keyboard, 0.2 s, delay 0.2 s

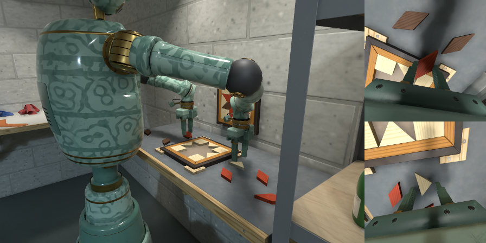R 216 372 828, 0 100 0, 76 0 64, 50. L 18 352 1094, 0 100 0, 65 0 76, 38. Base. Camera 1275, -1 26 96, 100 2 0

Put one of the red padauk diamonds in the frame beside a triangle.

L> d13 f6 s28 e5 x2
